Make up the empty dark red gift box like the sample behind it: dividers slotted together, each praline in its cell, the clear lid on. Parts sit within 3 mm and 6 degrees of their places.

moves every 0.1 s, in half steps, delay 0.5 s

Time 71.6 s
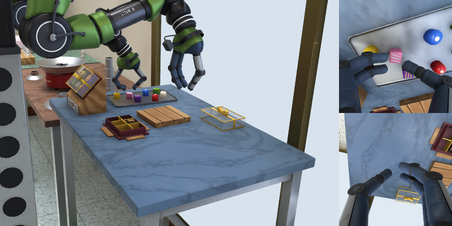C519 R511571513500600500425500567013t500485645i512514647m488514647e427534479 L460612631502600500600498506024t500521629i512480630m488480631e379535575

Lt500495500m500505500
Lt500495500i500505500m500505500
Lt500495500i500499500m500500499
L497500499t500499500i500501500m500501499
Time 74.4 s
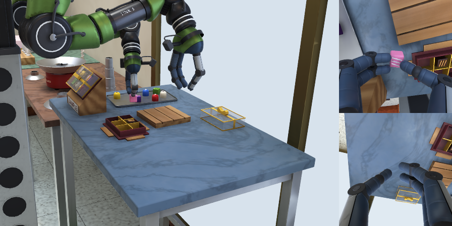C519 R511571513500600500425500567013t500485645i512514647m488514647e427534479 L468603582501600500513500401014t500516629i512485631m488485631e380536587

L515514395499592503500
L510522419498572501500
L507528443498550501500
L501522468498528501500
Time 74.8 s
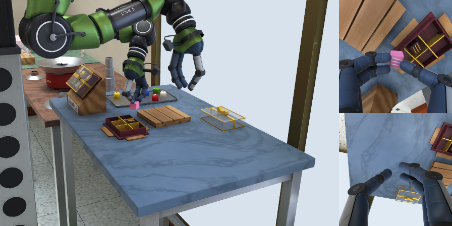C519 R511571513500600500425500567013t500485645i512514647m488514647e427534479 L472603563500600500453500412014t500516629i512485631m488485631e393538590

hold
Lm500502500
hold
L498500501
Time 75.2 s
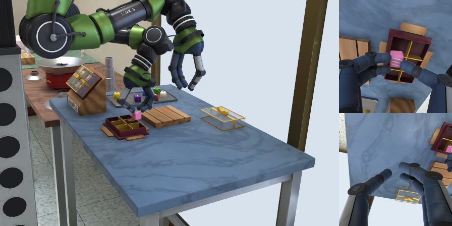C519 R511571512500600500425500567013t500485645i512514647m488514647e427534479 L474606546499600500416499445014t500516629i512485631m488485631e408537585

hold
L498506501
L497514503500502500500
L497526503
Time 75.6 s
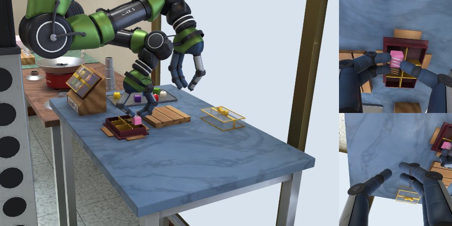C519 R511571513500600500425500567013t500485645i512514647m488514647e427534479 L475608543499600500412499453014t500516629i512485631m488485631e412536583

L497538503
L498538501
hold
Lt500499499i500501499m500501499
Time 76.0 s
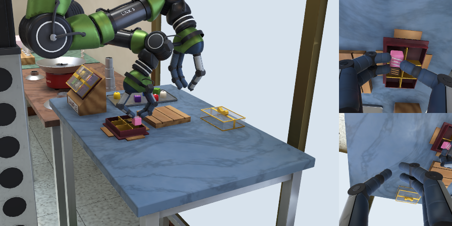C519 R511571513500600500425500567013t500485645i512514647m488514647e427534479 L475609543499600500412499452014t500516629i512485631m488485631e412536583

Lt500500501i500500501m500501500
Lt500502500i500498500m500498500
hold
Lm500498500
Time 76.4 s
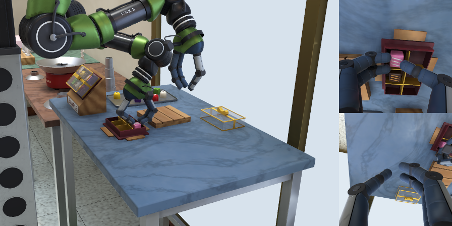C519 R511571513500600500425500567013t500485645i512514647m488514647e427534479 L475614544498600500412498453014t500516629i512485631m488485631e413536582

Lt500502500
hold
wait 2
L496492501
L499482504499500498500
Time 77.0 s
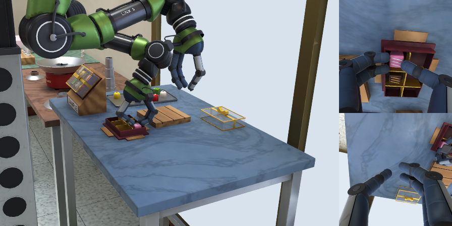C519 R511571513500600500425500567013t500485645i512514647m488514647e427534479 L475615544498600500412498453018t500518629i512483631m488483631e414535582

L515468527498504492500
L534458554498508486500t500502500i500497500m500497499
L553466588497514478500
L566478611500520473500
L567492628504526472500t500501500
L564498637508530472500
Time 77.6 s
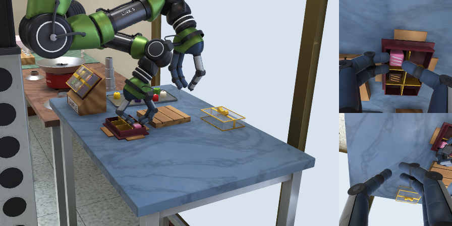C519 R511571513500600500425500567013t500485645i512514647m488514647e427534479 L475613544499600499412499453019t500519629i512483631m488483631e413536582

L553502643512534477500
L543502646516538483500
L534500649517542488500
L524498652519544494500
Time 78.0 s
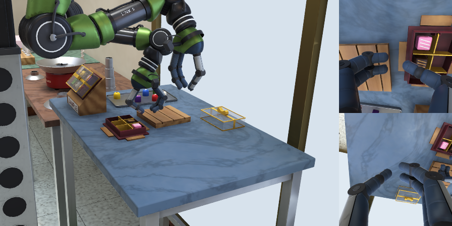C519 R511571513500600500425500567013t500485645i512514647m488514647e427534479 L484608559511599497408509461023t500520629i512480631m488480630e411536585

L513494655519544500500
L500494655519544507500
L488490655517542516500
L479488653515540521500
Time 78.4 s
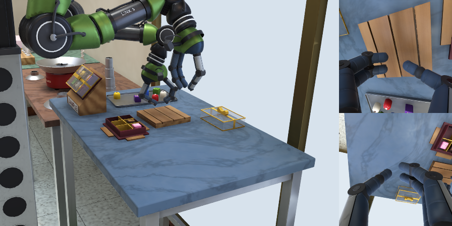C519 R511571513500600500425500567013t500485645i512514647m488514647e427534479 L494609582523597499405523481024t500521629i512480631m488480630e412536588

L470488652508538527500
L462488648505534530500
L459496638499530532500
L462508625498524528500
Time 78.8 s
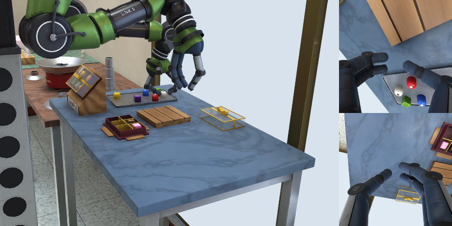C519 R511571513500600500425500567013t500485645i512514647m488514647e427534479 L496608608523597502403523508024t500521629i512480631m488480630e416535592

L475522594498518520500
L487532560499512511500
L497526530501508504500
L499514511
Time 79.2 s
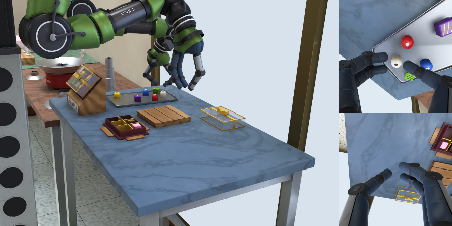C519 R511571513500600500425500567013t500485645i512514647m488514647e427534479 L491606633509600502405508529024t500521629i512480631m488480630e422533598

hold
hold
hold
hold
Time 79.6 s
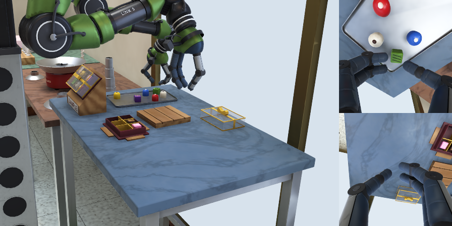C519 R511571513500600500425500567013t500485645i512514647m488514647e427534479 L488610649499600500408499539024t500521629i512480631m488480630e429530605

L498514501
L498528501
L498526501
Lt500496500i500505500m500504500
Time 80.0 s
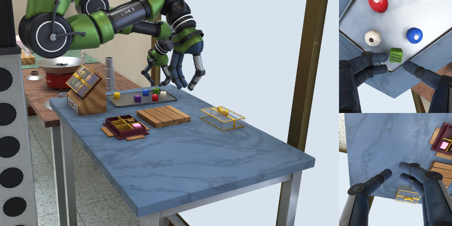C519 R511571513500600500425500567013t500485645i512514647m488514647e427534479 L488611649499600501408498540024t500521629i512480631m488480630e430529606

L497504499t500495500m500505500
Li500505500
Lt500495500i500505500m500505500
Lt500495500i500500499m500501500
Lt500498500
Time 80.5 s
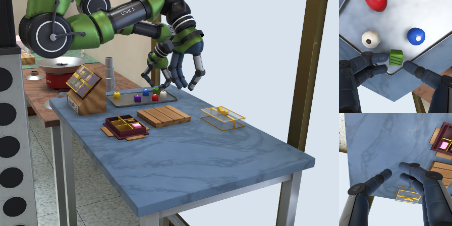C519 R511571513500600500425500567013t500485645i512514647m488514647e427534479 L487615650498600501408498540024t500521629i512480631m488480630e432528607

Li500503498m500502498
Lt500499499m500503498
L499498498
L497490499
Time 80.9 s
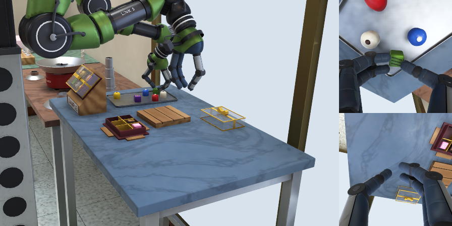C519 R511571513500600500425500567013t500485645i512514647m488514647e427534479 L488615650499600501408498540015t500516629i512484631m488484631e432528607

L497478499
L498460501
L498446494500504500500
L487438464500526500500
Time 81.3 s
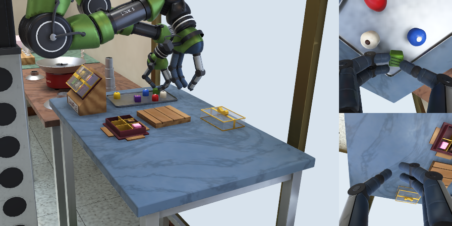C519 R511571513500600500425500567013t500485645i512514647m488514647e427534479 L487615650499600501408498540015t500515630i512484631m488484631e432528607

L473440427500550500500
L458454385500578500500
L447470357500596500500
L440486343500608500500
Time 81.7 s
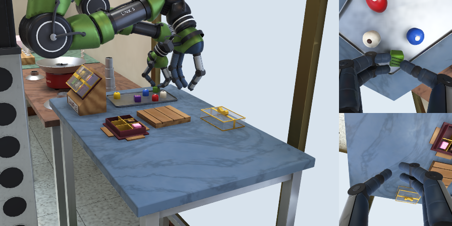C519 R511571513500600500425500567013t500485645i512514647m488514647e427534479 L487612649499600501408498540014t500516630i512485630m488485630e430529606

L439496337500612500500
L439500339500614500500
L441502338500614500500
L441502338500614500500t500498498i500501500m500501500
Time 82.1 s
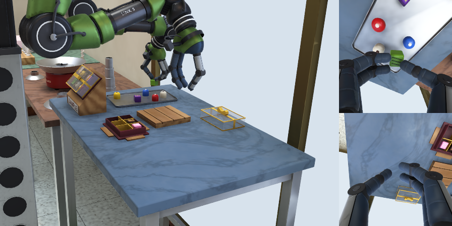C519 R511571513500600500425500567013t500485645i512514647m488514647e427534479 L485603640499600501420499560014t500516630i512485630m488485630e419534598

L440502336500614500500
L440502336498614501500
L439504339498612501500
L443510344496608501500
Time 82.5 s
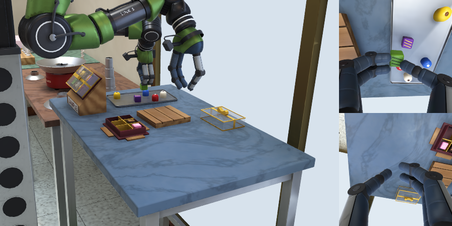C519 R511571512500600500425500567013t500485645i512514647m488514647e427534479 L475601613500600502471498596014t500516630i512485630m488485630e395538589

L446518355496600501500
L458530387496580501500
L471536421496554501500
L484530457498530501500
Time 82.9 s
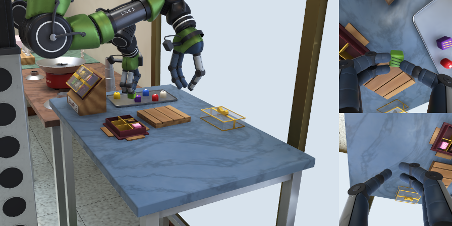C519 R511571513500600500425500567013t500485645i512514647m488514647e427534479 L465602586501600503536497593014t500516629i512484631m488484631e378536595

L492518480
hold
hold
L499500498498500501500
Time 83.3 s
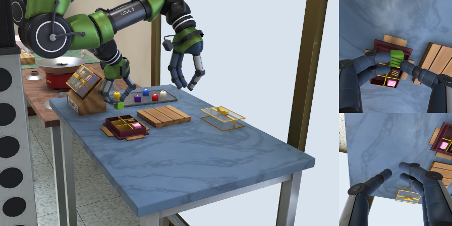C519 R511571513500600500425500567013t500485645i512514647m488514647e427534479 L457604562502600502581497559014t500516629i512484631m488484631e376534605

hold
hold
L499510496
L498520494499498498500
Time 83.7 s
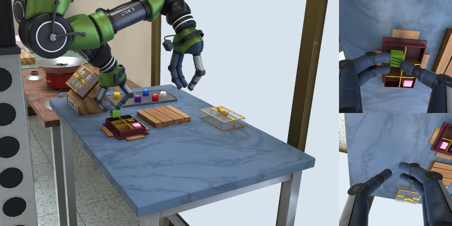C519 R511571513500600500425500567013t500485645i512514647m488514647e427534479 L455608557502600502588498548014t500516629i512484631m488484631e378534606

L498534494
L499542498500498500500
L499532498
L500518500
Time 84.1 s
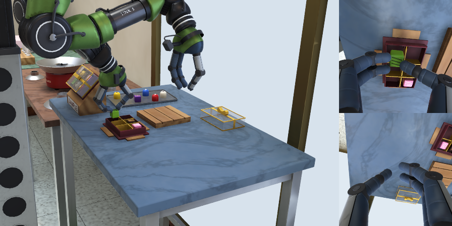C519 R511571513500600500425500567013t500485645i512514647m488514647e427534479 L455608557501600501588498547014t500516629i512484631m488484631e378534606

Lt500499500i500501500m500501500
Lt500501500i500499500m500499500
Lt500502500i500498500m500498500
hold
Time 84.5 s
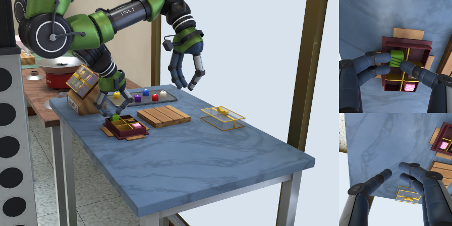C519 R511571513500600500425500567013t500485645i512514647m488514647e427534479 L455613556502600501588498548014t500516629i512484631m488484631e379535605

hold
hold
hold
L498492501
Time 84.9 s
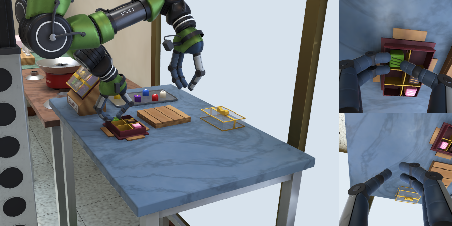C519 R511571513500600500425500567013t500485645i512514647m488514647e427534479 L455615556501600501587498548014t500516629i512484631m488484631e380535605

L501482504500498500500
L513466527500492500500t500501501
L528456556500486500500t500504501i500497500m500497500
L547460590498476501500
L559472614499470503500t500503500
L561486630499466503500
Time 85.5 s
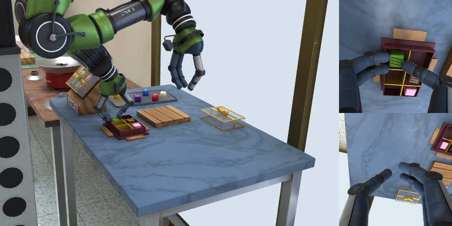C519 R511571513500600500425500567013t500485645i512514647m488514647e427534479 L455614556501600501587498549018t500518629i512482631m488482631e379535605

L557492637501464502500
L539496645500462500500
L515498648500460500500
L483498648500460500500
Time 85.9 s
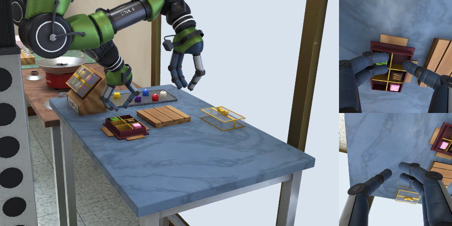C519 R511571513500600500425500567013t500485645i512514647m488514647e427534479 L460608566501600500583499557023t500521630i512480631m488480631e376534604

L456496641501460502500
L430498633499462503500
L415500625499462503500
L412508613500466500500
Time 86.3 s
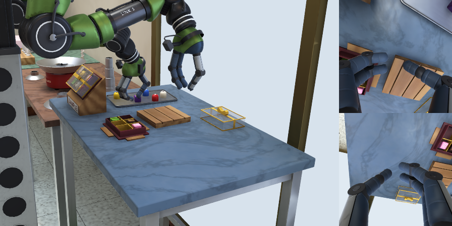C519 R511571513500600500425500567013t500485645i512514647m488514647e427534479 L469607589499600499569502572025t500522630i512480631m488479631e374535595

L416516600500470500500
L435526575500478500500
L457532549501484502500
L477526526
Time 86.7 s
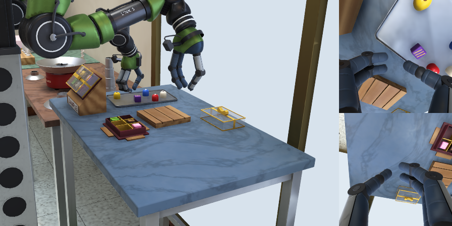C519 R511571513500600500425500567013t500485645i512514647m488514647e427534479 L462607613498600497551504586025t500522630i512480631m488479631e371534586

hold
hold
hold
hold
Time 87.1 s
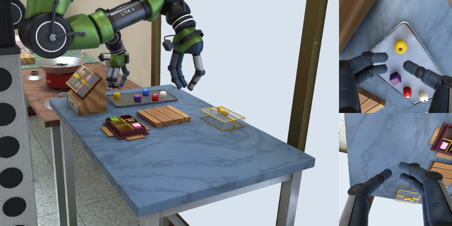C519 R511571513500600500425500567013t500485645i512514647m488514647e427534479 L450609628499600495536505593025t500522630i512480631m488479631e369533576

L499512498
L499522498
L499530498
L499530498
L500522500502500499500
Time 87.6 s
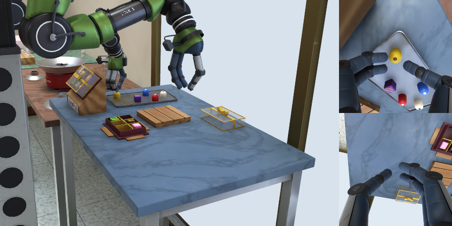C519 R511571513500600500425500567013t500485645i512514647m488514647e427534479 L448612631499600496534505594025t500522630i512480631m488479631e370533575

Lt500496500i500505500m500505500
Lt500495500i500506500
Lt500495500m500505500
Lt500500499i500501499
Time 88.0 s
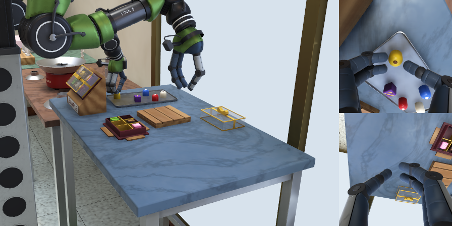C519 R511571513500600500425500567013t500485645i512514647m488514647e427534479 L448615631499600496534505594025t500522630i512480631m488479631e371533575

L499498498t500499499i500501499m500501499
L499492498
L499482498
L498470501
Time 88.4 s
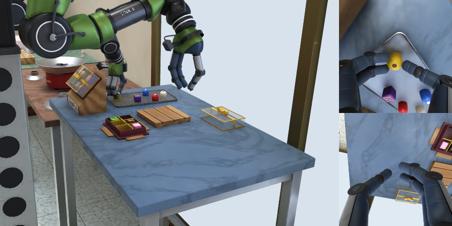C519 R511571513500600500425500567013t500485645i512514647m488514647e427534479 L448618631499600496534504594019t500519630i512483632m488483631e371534576

L501460496500502500500
L514450472500510500500
L535446445500518500500
L557456413500530500500
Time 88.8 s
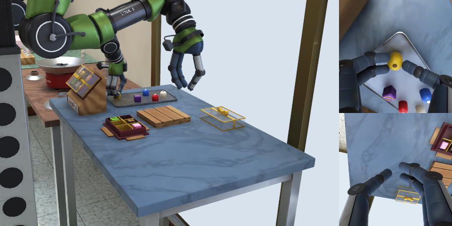C519 R511571513500600500425500567013t500485645i512514647m488514647e427534479 L448617631499600496533504594019t500519629i512483631m488483631e371533576

L570472390500536500500
L571486373498542501500
L566494362498544501500
L551498356498544501500
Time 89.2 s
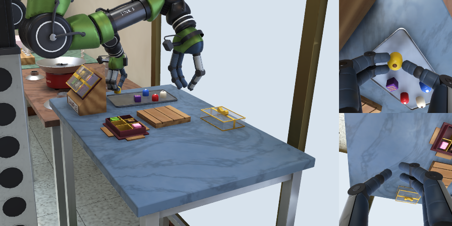C519 R511571513500600500425500567013t500485645i512514647m488514647e427534479 L449610628499600497536504593019t500519629i512483631m488483631e369533576

L537498350498546501500
L517500346498546501500
L502502346497544499500
L492508354497542499500
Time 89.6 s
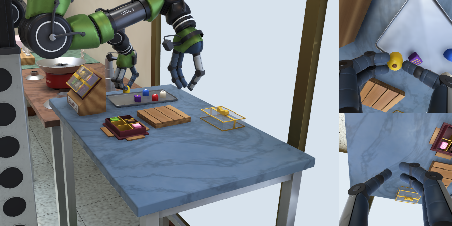C519 R511571513500600500425500567013t500485645i512514647m488514647e427534479 L460606610498600498555503584019t500519629i512483631m488483631e368533584

L488514368498538501500
L489524399498528501500
L491530430498520501500
L494524462
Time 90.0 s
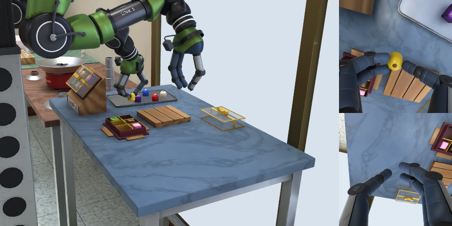C519 R511571513500600500425500567013t500485645i512514647m488514647e427534479 L466605586496600499575503566019t500519629i512483631m488483631e372534594

hold
L498504494
hold
L497500499498500501500
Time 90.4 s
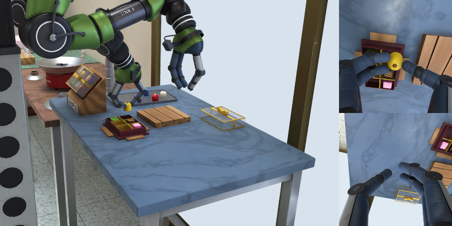C519 R511571513500600500425500567013t500485645i512514647m488514647e427534479 L465608565497600499586503550019t500519629i512483631m488483631e378535599

hold
hold
L500500500
L501502502
L501504502
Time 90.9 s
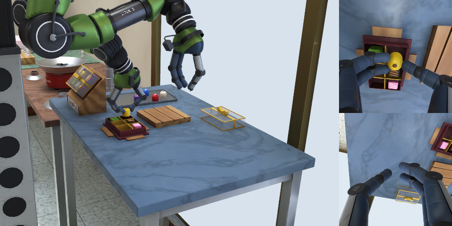C519 R511571513500600500425500567013t500485645i512514647m488514647e427534479 L464610562496600499588504547019t500519629i512483631m488483631e380536599

L499512504
L499526503
L498528501
L498520501
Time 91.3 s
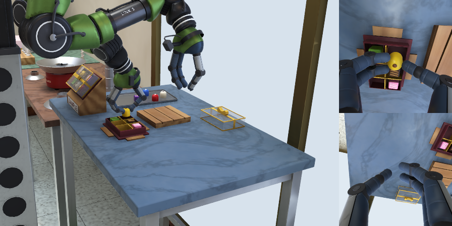C519 R511571513500600500425500567013t500485645i512514647m488514647e427534479 L464611562496600498588504547019t500519629i512483631m488483631e380536599

Lt500499500
Lt500501500i500501500m500501500
Lt500502500i500498500m500498500
hold
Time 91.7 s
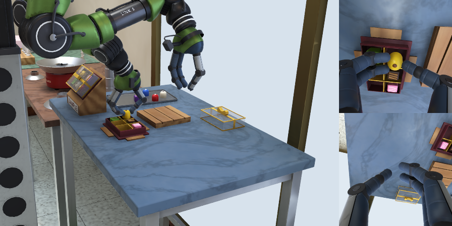C519 R511571513500600500425500567013t500485645i512514647m488514647e427534479 L464613562496600498588504547019t500519629i512483631m488483631e380536599

hold
L499500498
hold
hold
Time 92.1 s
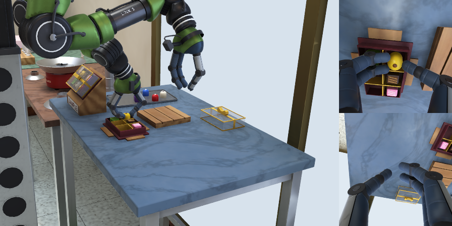C519 R511571513500600500425500567013t500485645i512514647m488514647e427534479 L464615562496600498588504547019t500519630i512483631m488483631e380536599

hold
L498500501503500495500i500501499m500501499
L496502501503500491500t500498500
Lm500501500
L496500501
hold
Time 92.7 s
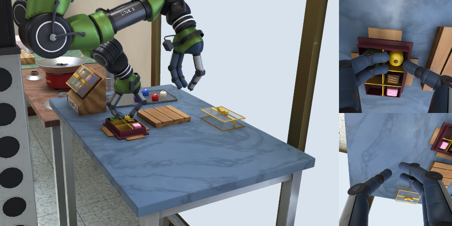C519 R511571513500600500425500567013t500485645i512514647m488514647e427534479 L464615562496600498588504547022t500521629i512481631m488481631e380536599

hold
Lt500496500i500504500m500504500
Lt500495500i500505500m500505500
Lm500505500
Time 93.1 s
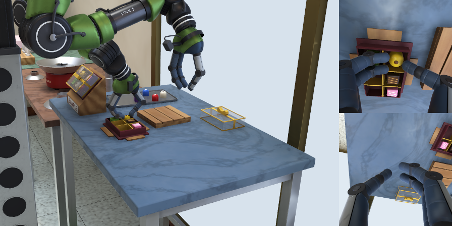C519 R511571513500600500425500567013t500485645i512514647m488514647e427534479 L464615562500600500588500547020t500519629i512482630m488482630e380536600

Lt500496500i500505500m500505500
Lt500499500i500501500m500500499
hold
Li500500499
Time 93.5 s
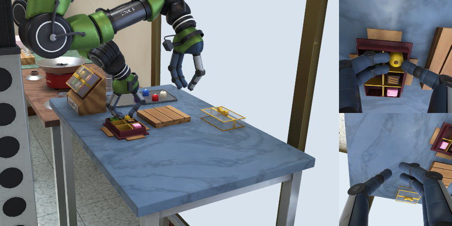C519 R511571513500600500425500567013t500485645i512514647m488514647e427534479 L464615562500600500588500547016t500517629i512483630m488484631e379536600

L499500498
L501500496t500499499i500501499m500501500
hold
L499500496i500501500
Lt500501500i500500501m500499501
Lt500503501i500498501m500497501
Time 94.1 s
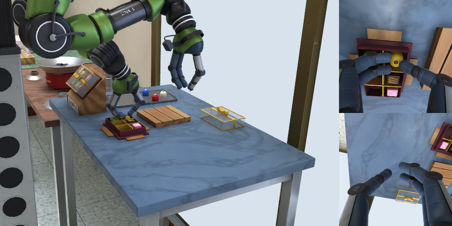C519 R511571513500600500425500567013t500485645i512514647m488514647e427534479 L464615562500600500588500547011t500514630i512486631m488486630e379536600

Lt500504501i500497501m500496501
Lt500503500
hold
hold
